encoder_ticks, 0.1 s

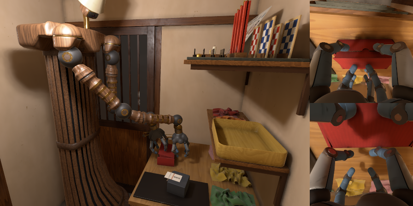R joints -24 35 -13 47 2 -72 -14, 730 113 896, 18 1 -98, 64 75 13, 69, tips 0 -45 179, 47 -1 180, 0 44 179, -45 0 179. L joints -8 -6 -11 102 -9 -77 -21, 568 108 912, 35 2 -94, -72 65 -25, 81, tips 0 62 179, 60 -1 178, -5 -39 180, -38 -4 179. Torso joints 644. Base. Camera 814 -1073 1624, -25 93 -26, 97 26 2
1771,2448,1896,2581,2075,1225,1893,69,0,-45,179,47,-1,180,0,44,179,-45,0,179,1956,1979,1927,3213,1946,1169,1804,81,0,62,179,60,-1,178,-5,-39,180,-38,-4,179,644,0,0,2048

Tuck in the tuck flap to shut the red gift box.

1771,2448,1895,2580,2074,1225,1893,69,0,-45,179,45,0,179,0,44,179,-45,0,179,1953,1968,1924,3204,1935,1191,1814,83,0,61,179,60,-1,178,-3,-40,180,-39,0,180,644,0,0,2048
